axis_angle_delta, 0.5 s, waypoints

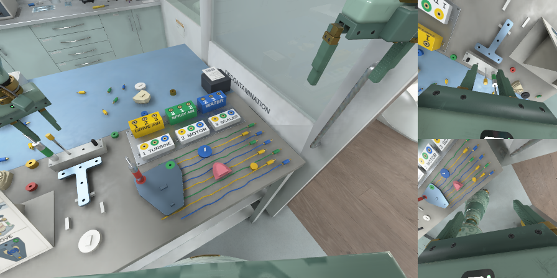R 386 -276 407, 0 0 -100, 0 -100 0, 110. L 458 422 221, 0 0 -100, -70 72 0, 42. Base. Head -4 51. Camera 107 -5 591, 62 -4 -78, -6 -100 0

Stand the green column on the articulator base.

right position: 0.0 0.0 0.0
left position: 2.8 9.5 0.5; rotation: 0.00 -0.01 1.00 49.7
base: 0.0 0.0 0.0
